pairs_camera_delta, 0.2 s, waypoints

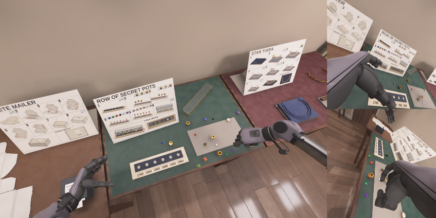R 404 187 776, 0 50 87, -100 -8 4, 11, tips 16 28 108, 23 65 109, 5 43 75, -11 40 66, -27 38 60. L -224 247 597, 83 -9 55, 47 63 -62, 96, tips 15 12 123, 26 -105 124, 5 -106 125, -16 -106 122, -40 -102 103. Base. Head -17 60. Camera 877, 0 -50 -87

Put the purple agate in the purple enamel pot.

R: position x=-1 y=+12 z=+23 grip=+1 thumb thumb_x=+0 thumb_y=+0 thumb_z=+0 index index_x=+0 index_y=+0 index_z=+0 middle middle_x=+0 middle_y=+0 middle_z=-1 ring ring_x=+0 ring_y=+0 ring_z=+0 little little_x=+0 little_y=+0 little_z=+0 | L: position x=+0 y=+0 z=+0 rotation rx=-0.1 ry=-0.1 rz=+0.1 thumb thumb_x=+0 thumb_y=+0 thumb_z=+0 | base forward=+0 left=+0 turn_left=+0.0
